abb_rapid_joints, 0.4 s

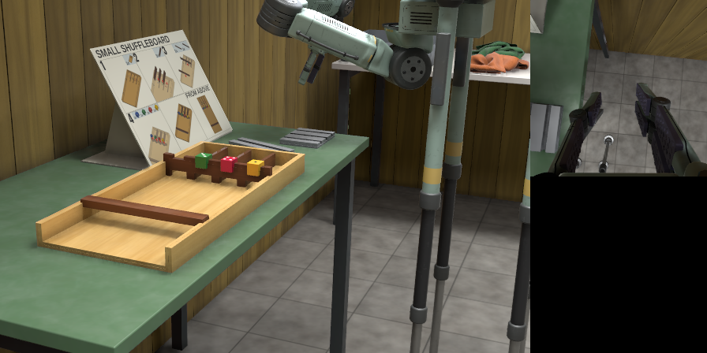R joints -36 110 72 134 85 94 -107, 572 -182 140, 38 3 -92, 11 -99 1, 47. Torso joints 609. Base. Camera -248 1984 543, 38 -87 -30, -91 -41 1
MoveAbsJ [-36.1,110.2,71.8,134.1,84.8,94.4,-106.9], vmax, fine, tool0;
g_MoveTo 46.7;
Set_torso [608.6];
Set_base [0.0,0.0,0.0];

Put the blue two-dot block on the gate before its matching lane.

MoveAbsJ [-36.9,110.1,77.3,124.3,87.7,94.1,-112.7], vmax, fine, tool0;
Set_base [0.0,0.1,0.0];
